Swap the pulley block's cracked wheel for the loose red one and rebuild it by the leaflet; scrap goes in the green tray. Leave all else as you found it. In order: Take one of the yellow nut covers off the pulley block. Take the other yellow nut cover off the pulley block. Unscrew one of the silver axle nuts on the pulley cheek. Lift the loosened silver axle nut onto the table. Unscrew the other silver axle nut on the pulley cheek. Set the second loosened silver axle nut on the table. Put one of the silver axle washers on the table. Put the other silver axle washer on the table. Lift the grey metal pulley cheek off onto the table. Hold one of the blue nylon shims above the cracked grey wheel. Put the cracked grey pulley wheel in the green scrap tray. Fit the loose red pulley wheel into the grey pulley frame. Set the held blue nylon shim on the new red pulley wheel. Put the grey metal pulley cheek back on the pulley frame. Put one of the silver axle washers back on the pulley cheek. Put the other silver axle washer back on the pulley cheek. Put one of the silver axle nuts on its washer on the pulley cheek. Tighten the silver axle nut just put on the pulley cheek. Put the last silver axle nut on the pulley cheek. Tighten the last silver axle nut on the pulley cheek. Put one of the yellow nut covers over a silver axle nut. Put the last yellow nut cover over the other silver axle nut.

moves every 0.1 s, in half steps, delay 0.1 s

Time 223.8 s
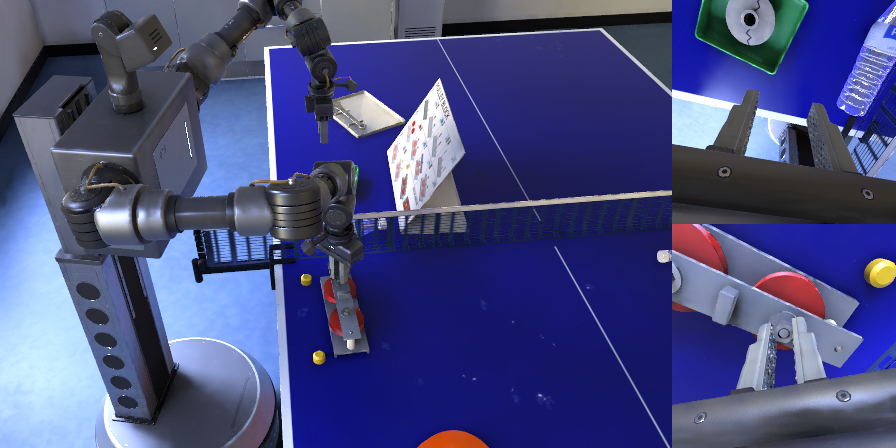C539 R498773533500600500439500579016e479680481 L487736636500600500514500401044e456651686

R500504500500540500500e500492503
hold
hold
hold
hold
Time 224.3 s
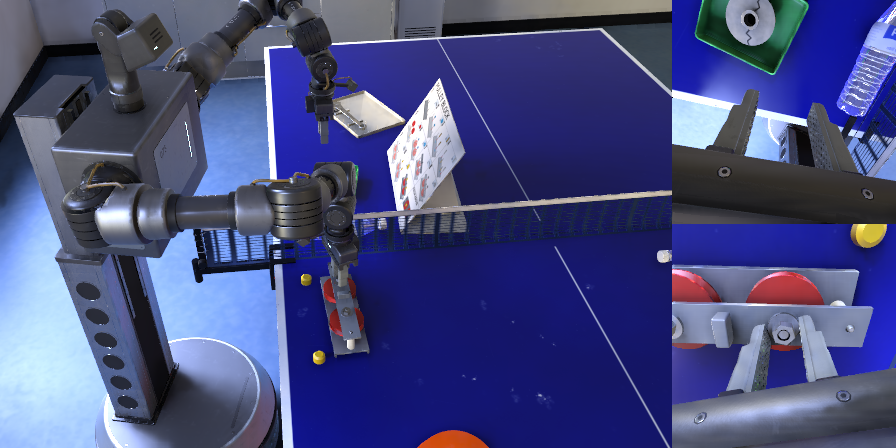C539 R498774533500600500460500592027e479679482 L487736636500600500514500401044e456651686

hold
hold
R500500500500454500500
R500500500500406500500
R497498500500382500500
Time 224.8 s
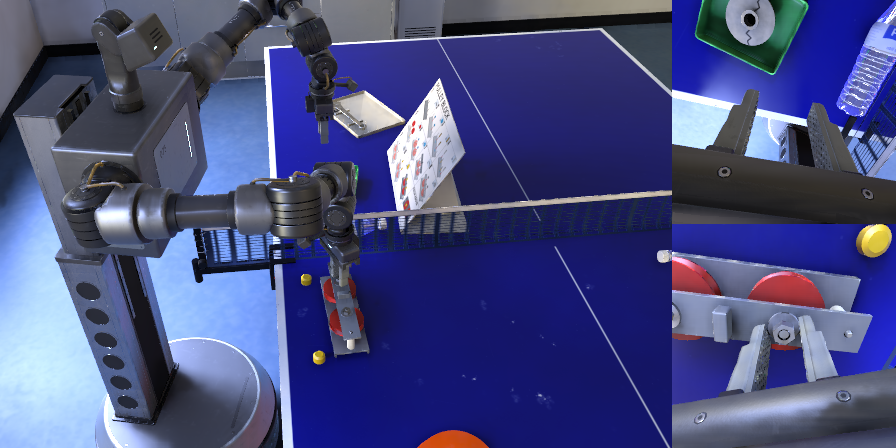C539 R498774533500600500434500575027e479677482 L487736636500600500514500401044e456651686

R497498500501380501500e498472513
R500498500500380500500
R501500499500382500500e496468517
R500500500500380500500
R500498500500380500500
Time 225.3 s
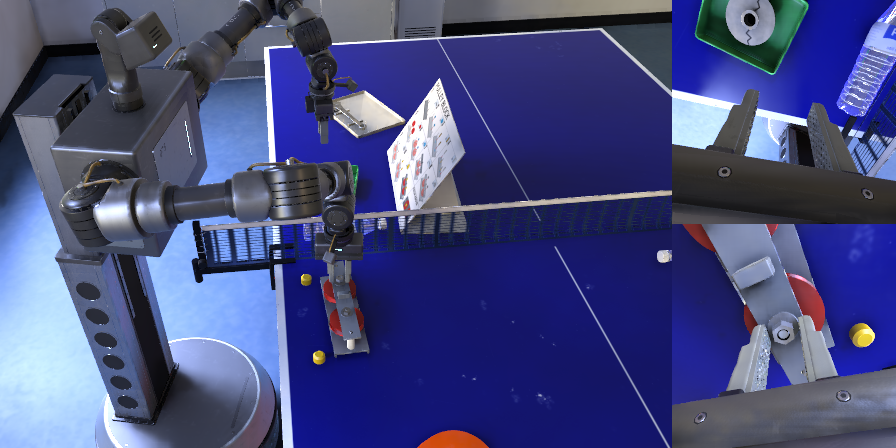C539 R498774533500600500402500481027e478670485 L487736636500600500514500401044e456651686

R499498501500380500500e493468519
R499500499500380500500
R500500500500380500500e497486508
R500500500500380500500e500500497
R501500499500382500500
